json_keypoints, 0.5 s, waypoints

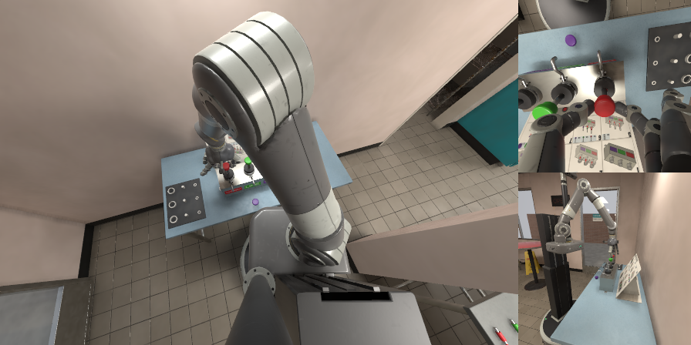R 399 310 238, 7 2 -100, -10 99 1, 30, tips 0 -28 175, 30 106 172, 0 26 177, -30 96 176. Base. Head 0 63. Camera 3 156 944, 45 0 -89, -1 -100 0
{"arm": {"points": [390.8, 308.0, 357.5, 401.5, 285.4, 237.4, 396.3, 335.5, 238.1], "thumb": [0.0, -28.0, 175.2], "index": [30.3, 105.7, 171.8], "middle": [0.0, 25.7, 177.2], "ring": [-30.3, 95.6, 176.3]}, "base": [0.0, 0.0, 0.000], "head": [-0.008, 1.102]}

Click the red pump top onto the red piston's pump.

{"arm": {"points": [390.6, 306.7, 347.0, 400.5, 293.2, 226.9, 396.9, 328.7, 227.9], "thumb": [0.0, -8.7, 168.5], "index": [30.3, 108.7, 169.5], "middle": [0.0, -1.3, 166.2], "ring": [-30.3, 95.5, 176.4]}, "base": [0.1, 0.1, 0.001]}
